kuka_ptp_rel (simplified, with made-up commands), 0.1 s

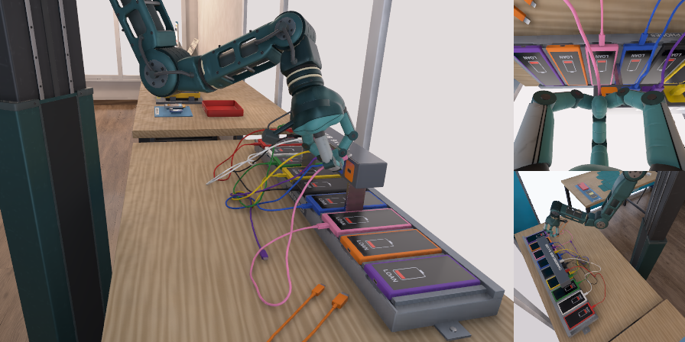R joints 3 19 96 -22 -89 -89, 584 -25 174, 45 28 -85, -8 96 28, 12, tips 0 -13 133, 14 8 135, 13 -7 122. Torso joints 805. Base. Camera 631 -717 412, -27 89 -36, 95 30 4

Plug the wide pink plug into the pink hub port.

PTP_REL {A1 0.82, A2 -1.13, A3 -0.42, A4 1.34, A5 2.53, A6 0.42}
GRIP(0.0)
SET_index({index_x -0.3, index_y -0.2, index_z 1.5})
SET_middle({middle_x -3.6, middle_y 2.0, middle_z 4.2})
